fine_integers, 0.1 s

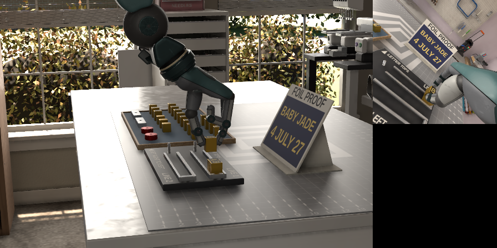R 76 -605 80, 0 0 -100, 0 -100 0, 7, tips 15 30 124, 16 60 126, 7 45 63. Base. Camera -983 -363 348, 96 -18 -22, -19 -98 -2
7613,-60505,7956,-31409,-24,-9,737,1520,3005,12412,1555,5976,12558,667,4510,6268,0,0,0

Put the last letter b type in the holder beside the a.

7939,-60664,7392,-31409,-8,14,0,1673,4386,12020,1760,4687,12137,660,4456,6336,-12,0,0
